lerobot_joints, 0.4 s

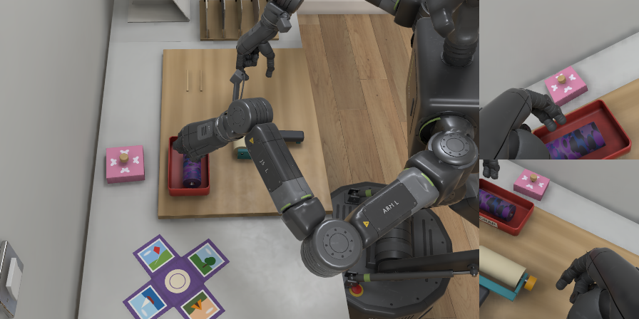R joints 100 34 -71 108 -102 86 -110, 487 -43 148, -24 21 -95, 96 16 -21, 26, tips 14 18 124, 15 75 125, 6 43 74, -10 40 66, -21 39 60. L joints 95 49 -72 104 63 -78 71, 586 192 130, 3 -26 -97, -98 -21 3, 51, tips 15 -14 125, 24 -79 125, 6 -80 125, -10 -40 66, -21 -39 60. Torso joints 180. Camera 426 935 1160, 5 -57 -82, -99 -15 4
{"right_j1.pos": 99.9, "right_j2.pos": 33.7, "right_j3.pos": -71.5, "right_j4.pos": 108.2, "right_j5.pos": -101.9, "right_j6.pos": 86.1, "right_j7.pos": -110.0, "right_grip.pos": 27, "right_thumb_x.pos": 14.5, "right_thumb_y.pos": 18.4, "right_thumb_z.pos": 124.2, "right_index_x.pos": 15.1, "right_index_y.pos": 75.5, "right_index_z.pos": 125.1, "right_middle_x.pos": 6.0, "right_middle_y.pos": 43.5, "right_middle_z.pos": 73.6, "right_ring_x.pos": -9.7, "right_ring_y.pos": 40.3, "right_ring_z.pos": 65.7, "right_little_x.pos": -21.3, "right_little_y.pos": 39.3, "right_little_z.pos": 59.6, "left_j1.pos": 95.1, "left_j2.pos": 49.2, "left_j3.pos": -71.6, "left_j4.pos": 103.8, "left_j5.pos": 63.3, "left_j6.pos": -78.4, "left_j7.pos": 70.6, "left_grip.pos": 53, "left_thumb_x.pos": 15.0, "left_thumb_y.pos": -13.8, "left_thumb_z.pos": 124.6, "left_index_x.pos": 24.1, "left_index_y.pos": -79.5, "left_index_z.pos": 125.0, "left_middle_x.pos": 5.8, "left_middle_y.pos": -79.8, "left_middle_z.pos": 125.4, "left_ring_x.pos": -9.8, "left_ring_y.pos": -40.1, "left_ring_z.pos": 65.9, "left_little_x.pos": -21.4, "left_little_y.pos": -39.1, "left_little_z.pos": 59.5, "t1.pos": 180.2}

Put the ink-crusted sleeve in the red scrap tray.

{"right_j1.pos": 99.9, "right_j2.pos": 33.7, "right_j3.pos": -71.5, "right_j4.pos": 108.1, "right_j5.pos": -101.9, "right_j6.pos": 86.1, "right_j7.pos": -110.0, "right_grip.pos": 27, "right_thumb_x.pos": 14.5, "right_thumb_y.pos": 18.5, "right_thumb_z.pos": 124.2, "right_index_x.pos": 15.0, "right_index_y.pos": 75.1, "right_index_z.pos": 124.9, "right_middle_x.pos": 5.9, "right_middle_y.pos": 43.5, "right_middle_z.pos": 73.8, "right_ring_x.pos": -9.8, "right_ring_y.pos": 40.3, "right_ring_z.pos": 65.5, "right_little_x.pos": -20.8, "right_little_y.pos": 39.7, "right_little_z.pos": 58.6, "left_j1.pos": 96.3, "left_j2.pos": 50.5, "left_j3.pos": -70.3, "left_j4.pos": 108.1, "left_j5.pos": 65.0, "left_j6.pos": -81.6, "left_j7.pos": 72.8, "left_grip.pos": 53, "left_thumb_x.pos": 15.1, "left_thumb_y.pos": -13.7, "left_thumb_z.pos": 124.6, "left_index_x.pos": 24.0, "left_index_y.pos": -79.9, "left_index_z.pos": 125.0, "left_middle_x.pos": 5.8, "left_middle_y.pos": -79.5, "left_middle_z.pos": 125.3, "left_ring_x.pos": -10.4, "left_ring_y.pos": -40.2, "left_ring_z.pos": 66.1, "left_little_x.pos": -20.9, "left_little_y.pos": -39.5, "left_little_z.pos": 59.7, "t1.pos": 180.0}
